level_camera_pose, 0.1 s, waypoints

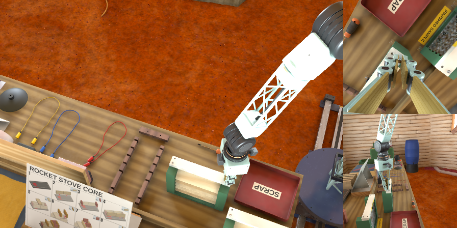R 228 1575 720, 0 100 0, 12 0 -99, 7. Base. Camera 1822, 0 84 55, 100 0 0
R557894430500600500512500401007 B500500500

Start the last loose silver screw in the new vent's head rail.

R557894430500600500511500401000
